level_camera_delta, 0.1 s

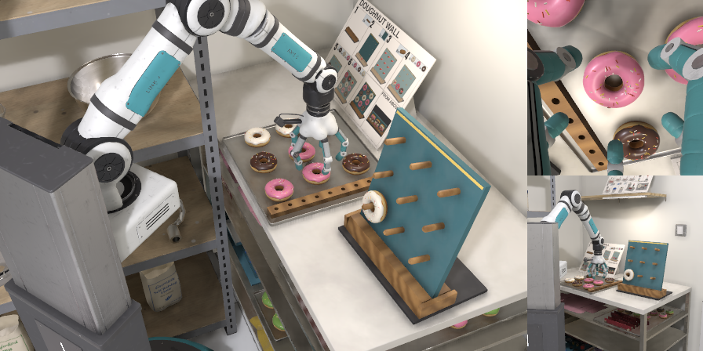R 107 1070 1290, 0 100 0, 81 0 59, 99, tips 0 -58 146, 55 -18 147, 34 47 147, -33 47 146, -55 -18 146. Base. Camera 1146, -2 66 75, 100 3 0

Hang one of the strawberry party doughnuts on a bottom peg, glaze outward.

R500505500500500500499t500502500i499500500m499499500r501499500l501500500 B500500500
